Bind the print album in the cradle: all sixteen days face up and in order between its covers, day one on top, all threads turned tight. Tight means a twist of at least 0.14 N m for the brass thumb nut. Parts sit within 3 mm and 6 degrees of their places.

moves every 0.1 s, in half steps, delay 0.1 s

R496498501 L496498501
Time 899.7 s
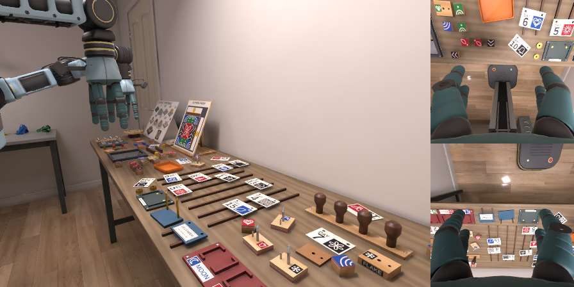C513 R440522389500600500447500585112t519434631i519566631m481566631r481434631e387474334 L414530494500600500553500415112t519566631i519434631m481434631r481566631e343486522

R498498499
R501502490503496499500
R510506476506490500500 L497500501
R518516460511484500500
R526528450515474499500
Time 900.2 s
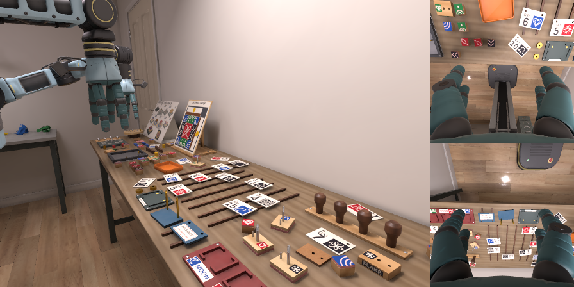C513 R440523388500600501445499583112t519434631i519566631m481566631r481434631e387476333 L413530494500600500553500415112t519566631i519434631m481434631r481566631e343486522

R532542450517464500500e504576470
R535558459520452498500e516588478
R535574478520438498500e529602489
R536584506516424497500e544610502
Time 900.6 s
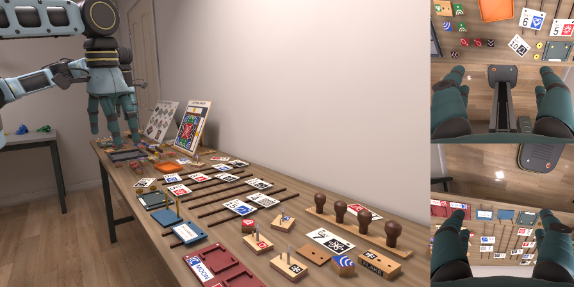C513 R446529379498599512430490571112t519434631i519566631m481566631r481434631e387488327 L414530494500600500553500415112t519566631i519434631m481434631r481566631e343487522

R536586538513412494500
R538580568508402490500e572592548 Le503502497
R537566589503398486500e578570563
R534542603498396482500e581546579
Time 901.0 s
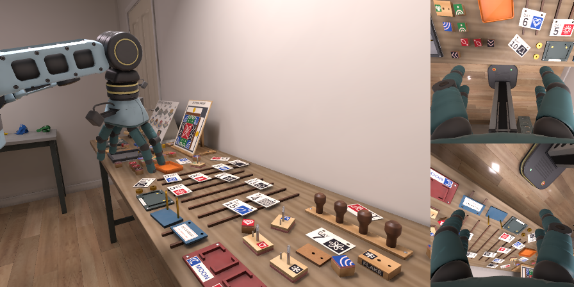C513 R453544383492598520405487528112t519434631i519566631m481566631r481434631e396506330 L414530494500600500553500415112t519566631i519434631m481434631r481566631e343487522

R532522604490398480500e575520583 L496498501
R528504597486406480500e567498582
R525492581482420479500e556484577
R520484564483436481500e542482563
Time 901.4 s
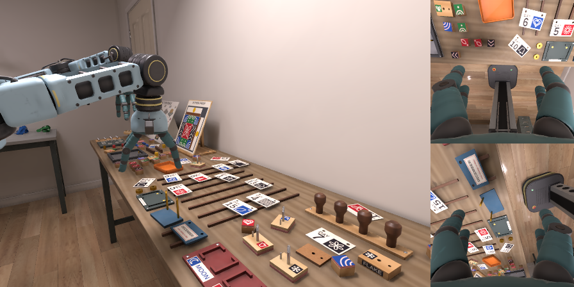C513 R459550401492599511405496468112t519434631i519566631m481566631r481434631e408512344 L414530494500600500553500415112t519566631i519434631m481434631r481566631e343487522

R514482545486454485500e527486545
R508486526491472490500e515492529
R502492511496486494500e509492516
Re502496505
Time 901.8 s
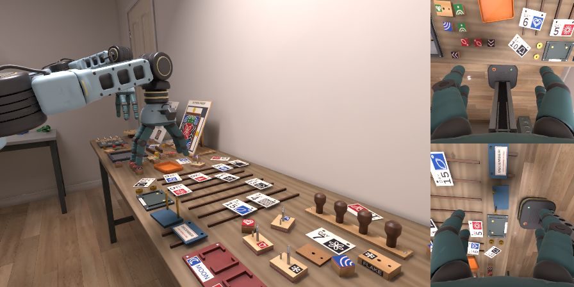C513 R463548409499600501420499440112t519434631i519566631m481566631r481434631e414509352 L414530494500600500553500415112t519566631i519434631m481434631r481566631e343487522

hold
hold
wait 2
R496498501
R493496502
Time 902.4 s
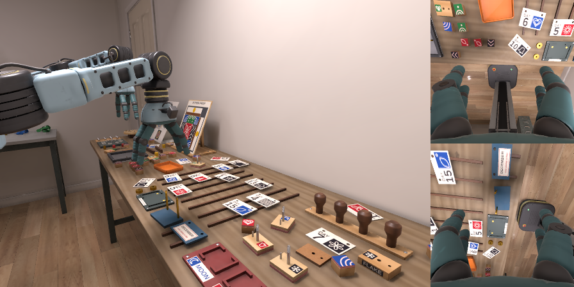C513 R463547410500600500421500439112t519434631i519566631m481566631r481434631e414508353 L414530494500600500553500415112t519566631i519434631m481434631r481566631e343487522

hold
hold
hold
R497524501t500502500i500498500m500498500r500502500
R498554499t500512500i500488500m500488500r500512500
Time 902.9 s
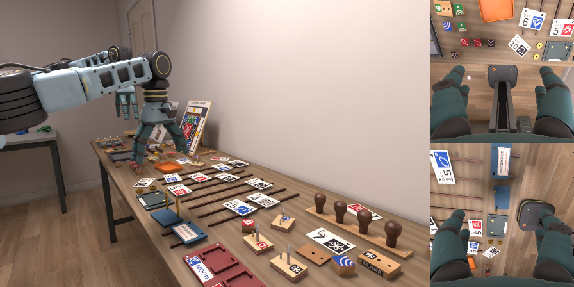C513 R463547410500600500421500439112t519434631i519566631m481566631r481434631e414508353 L414530494500600500553500415112t519566631i519434631m481434631r481566631e343487522

R498590499
R496606499t500511500i500489500m500489500r500511500
R496600499t500511499i500490499m500490499r500510499
R496578499t500511500i500489500m500489500r500511500
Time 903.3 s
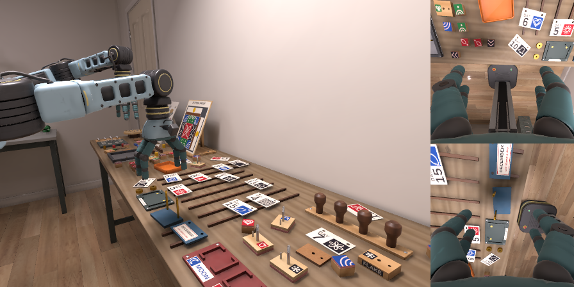C513 R463560410500600500421499439092t519446631i519555632m481555632r481445632e413512352 L414530494500600500553500415112t519566631i519434631m481434631r481566631e343487522

R496546501t500506500i500494500m500494500r500506500
Rt500508500i500487500m500487500r500513500
Rt500503500i500496500m500496500r500504500
Rt500510499i500485499m500486499r500515499
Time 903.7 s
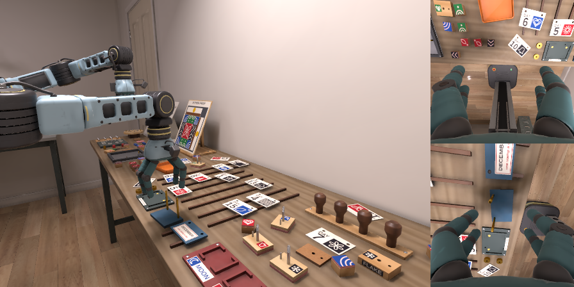C513 R463571410500600500421500439073t519456631i519545631m481545631r481455631e413515351 L414530494500600500553500415112t519566631i519434631m481434631r481566631e343487522

Rt500499500i500501500m500501500r500499500
R497502501t500498500
R499520502500502500500m500505500
R499546504
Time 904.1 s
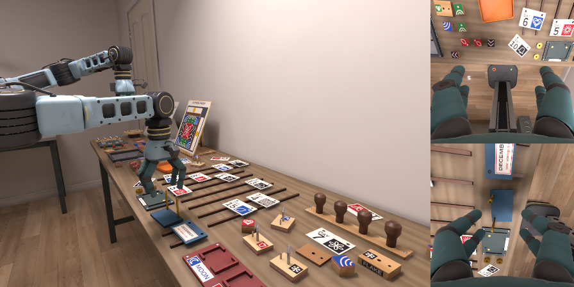C513 R463571410500600500421500439063t519459631i519539631m481539631r481461631e413515351 L414530494500600500553500415112t519566631i519434631m481434631r481566631e343487522

R499574504
R499592504
R497588501
R496568499
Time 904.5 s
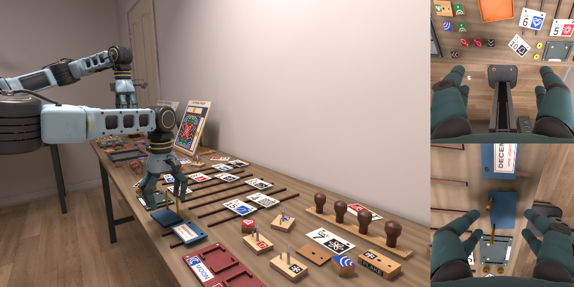C513 R463582410499600500421499439068t519458631i519542631m481542631r481458631e413518353 L414530494500600500553500415112t519566631i519434631m481434631r481566631e343487522

R496540499
hold
hold
hold
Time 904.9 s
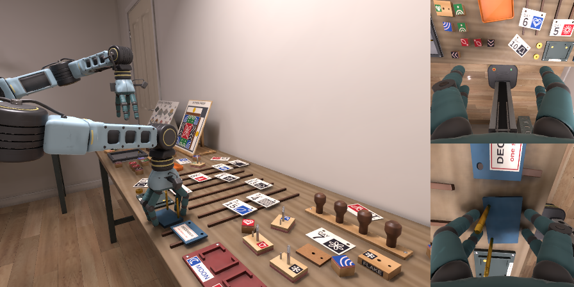C513 R463591410499600500420499439068t519458631i519542631m481542631r481458631e413521354 L414530494500600500553500415112t519566631i519434631m481434631r481566631e343487522

Rt500506500i500495500m500494500r500505500
Rt500512500i500489500m500488500r500511500
Rt500512500i500489500m500488500r500511500
Rt500503500i500497500m500498500r500503500
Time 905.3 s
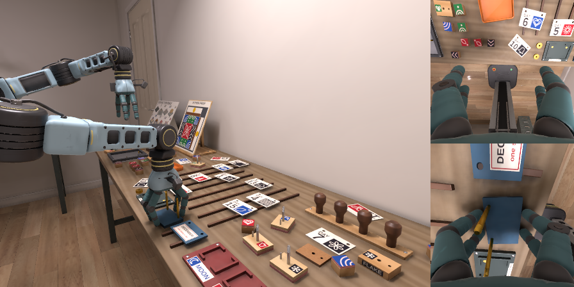C513 R463591410500600500421500439055t519465631i519537632m481536631r481464632e413521354 L414530494500600500553500415112t519566631i519434631m481434631r481566631e343487522

Rt500502499i500495499m500495499r500504499
Rt500506499i500488498m500488498r500511498
Rt500510498i500484497m500483497r500515497
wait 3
R497472501
R494448506
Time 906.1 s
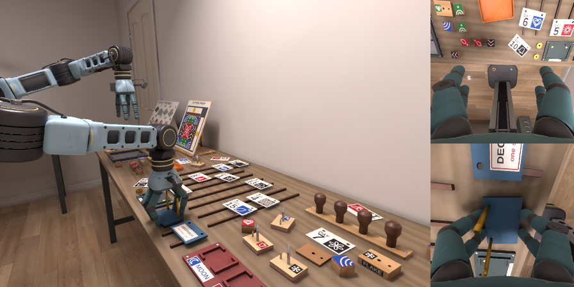C513 R463591410500600500421500439053t519466631i519535631m481534631r481466631e413521354 L414530494500600500553500415112t519566631i519434631m481434631r481566631e343487522

R481436531500504500500
R464446562500506500500
R449464592500510500500
R442482607500510500500
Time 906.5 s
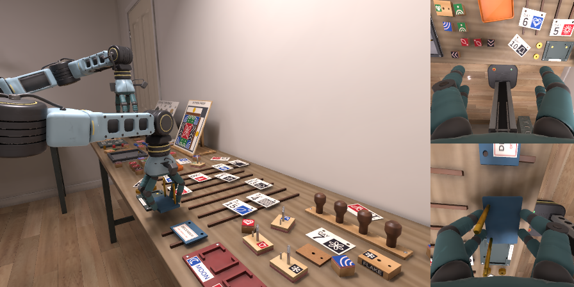C513 R459582416500600500419500441052t519466631i519535631m481534631r481466631e414519354 L414530494500600500553500415112t519566631i519434631m481434631r481566631e343487522

R440494612500512500500
R441500609500510500500e522510571
R452514583500508500500
R468524555
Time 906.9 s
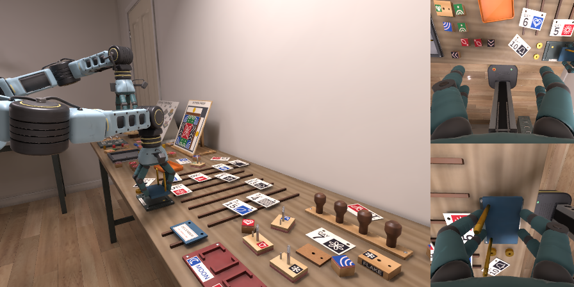C513 R450581435500600500415500447052t519466631i519535631m481534631r481466631e417521364 L414530494500600500553500415112t519566631i519434631m481434631r481566631e343487522

R483524526
hold
hold
hold
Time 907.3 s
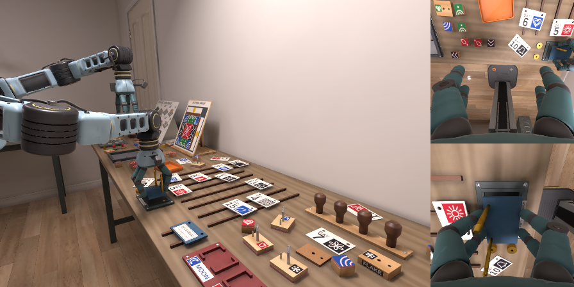C513 R447585440500600500415500448052t519466631i519535631m481534631r481466631e418522370 L414530494500600500553500415112t519566631i519434631m481434631r481566631e343487522

hold
R498500499
R498504499
R501506498
R501508498
R501508498
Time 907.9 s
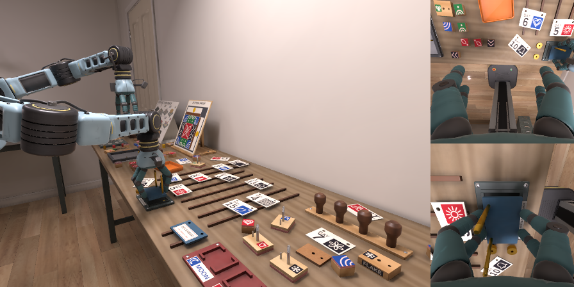C513 R447586440500600500415500448052t519466631i519535631m481534631r481466631e418523369 L414530494500600500553500415112t519566631i519434631m481434631r481566631e343487522

R499508497
R498508499
R498510499
hold
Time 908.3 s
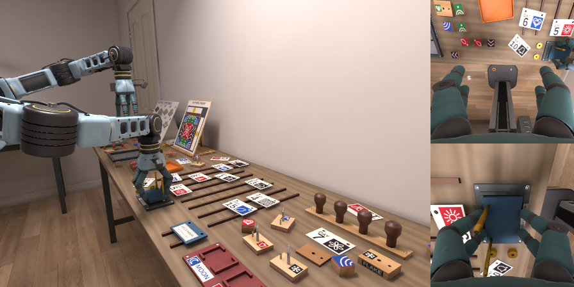C513 R447587440500600500415500448052t519466631i519535631m481534631r481466631e418523369 L414530494500600500553500415112t519566631i519434631m481434631r481566631e343487522

hold
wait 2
Rt500504500i500493499m500492499r500507499
R497500501t500500501i500499500m500499500r500499500
Rt500498500i500502500m500502500r500498500
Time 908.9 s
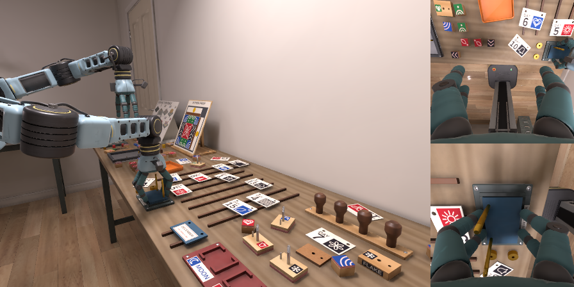C513 R448588440500600500415500448053t519466631i519535631m481534631r481465631e418524370 L414530494500600500553500415112t519566631i519434631m481434631r481566631e343487522

Rt500496500i500504500m500504500r500496500
Rt500496499i500505500m500505500r500496500
Rm500504500
R496498499
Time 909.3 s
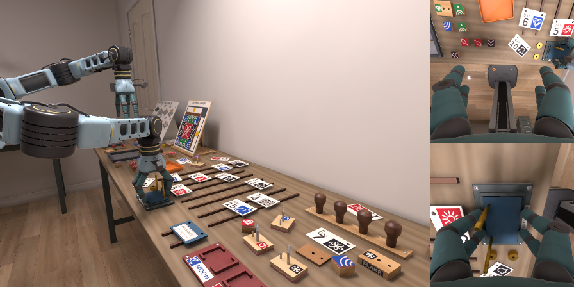C513 R448589440500600500415500448060t519462631i519538631m481538631r481462631e418524370 L414530494500600500553500415112t519566631i519434631m481434631r481566631e343487522

Rt500499500i500501500
hold
hold
R497472501t500500501 L486508523500504500500
R497442501 L473518548500510500500
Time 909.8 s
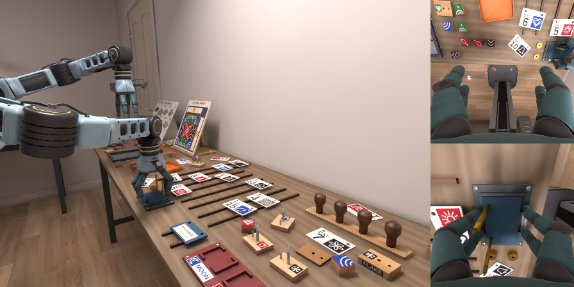C513 R447589440500600500415500448064t519460630i519540631m481540631r481460631e418524369 L414530494500600500553500415112t519566631i519434631m481434631r481566631e343487522

R497408501 L456528578500514500500
R497392501 L446534595500518500500
R497398501 L442540607500522500500
R497418501 L440542611500522500500t500494500i500506500m500506500r500494500
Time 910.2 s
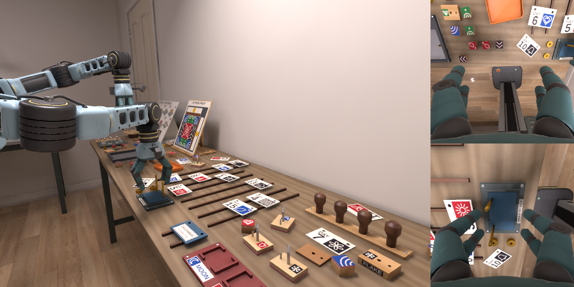C513 R448576440500600500415500448064t519460631i519540631m481540631r481460631e419520368 L408534505500600500547500412112t519566631i519434631m481434631r481566631e336489531

R498452499 L441542609500522500500t500488500i500512500m500512500r500488500
L441542609500522500500t500488500i500512500m500512500r500488500
R498492499 L441542609500522500500t500489500i500511500m500511500r500489500
L440542611501522503500t500489500i500511500m500511500r500489500e432518536
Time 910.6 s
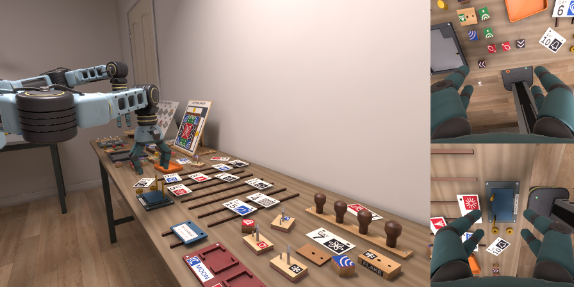C513 R448565440500600500415500448064t519460631i519540631m481540631r481460631e419516369 L398541524501600500535500406096t519556631i519443631m481443631r481557631e323494542

L441542609501522503500t500489500i500511500m500511500r500489500
L441542609502522501500t500489500i500511500m500511500r500489500
L441542609500522500500t500495500i500511500m500511500r500489500
L441542609500522500500t500496500i500504500m500504500r500496500
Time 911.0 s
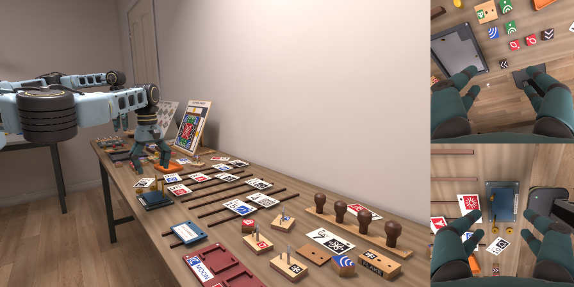C513 R448565440500600500415500448064t519460631i519540631m481540631r481460631e419516369 L388549543500600500521500402072t519543631i519455631m481455631r481545631e311498548

L441540609502522501500t500496500i500504500m500504500r500496500
L441542609502522501500i500505499m500505499r500495499
L444540607502522501500t500486498i500521497m500521497r500479497
L445540604502520501500t500495499i500508499m500508499r500492499
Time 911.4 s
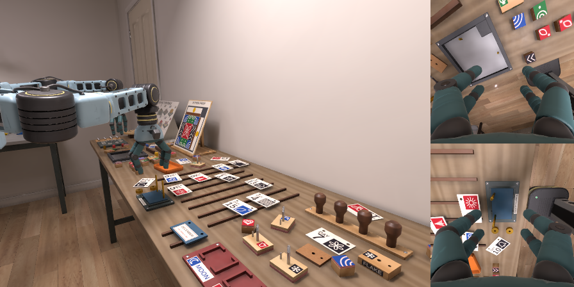C513 R447565440500600500415500448064t519460631i519540631m481540631r481460631e419516369 L378556563500600499508499400060t519538631i519461631m481461631r481539631e302502551

L453532585502518501500t500502500i500497500m500497500r500503500
L463524563500514500500
L477512536r500508501
hold
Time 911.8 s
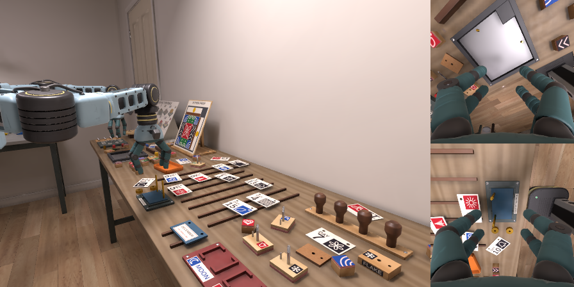C513 R447565440500600500415500448064t519460631i519540631m481540631r481460631e419516369 L370563579500600499497499400053t519535631i519466631m481466631r481534631e298505552

L497500503
L501500498503500499500
hold
L499498497
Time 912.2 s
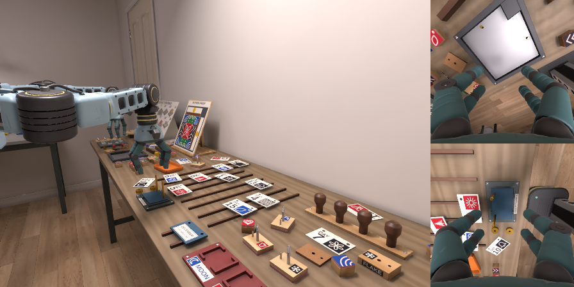C513 R447565440500600500415500448064t519460631i519540631m481540631r481460631e419516369 L368563581500600499496499400058t519537631i519463631m481463631r481537631e297505552

hold
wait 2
R499500497
R499500496 L498496495
hold
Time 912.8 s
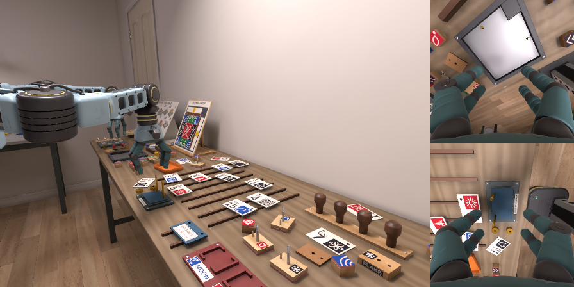C513 R447565440500600500415500448064t519460631i519540631m481540631r481460631e419516369 L368563581500600500496500400058t519537631i519463631m481463631r481537631e297505552

hold
hold
hold
B501498500
B503494501
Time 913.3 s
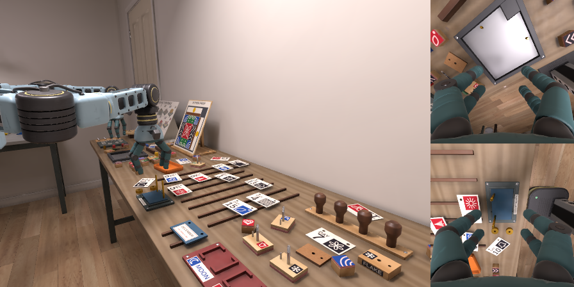C513 R448565440500600500415500448064t519460631i519540631m481540631r481460631e419516368 L368563580500600500496500400058t519537631i519463631m481463631r481537631e297505552

B507487503
B512479505
B516472507
B519466508
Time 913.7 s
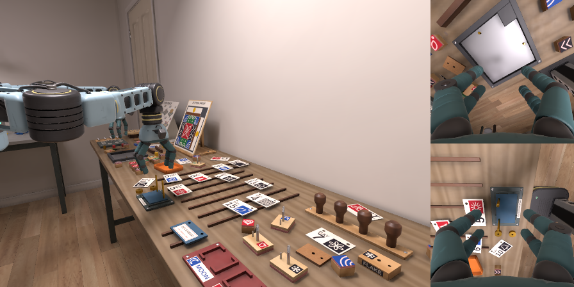C513 R453565438500600500415500447064t519460631i519540631m481540631r481460631e425516367 L373563578500600500497500400058t519537631i519463631m481463631r481537631e301505549

B522460509
B525455510
L499498497 B528450511
B531446512
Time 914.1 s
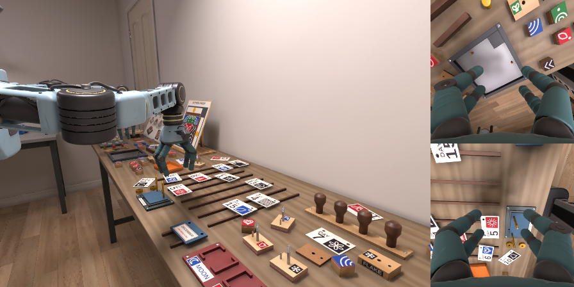C513 R471565432500600500417500444064t519460631i519540631m481540631r481460631e443516361 L386563570500600500499500400058t519537631i519463631m481463631r481537631e314505540

B533442513
B534439513
B535438514
B535437514
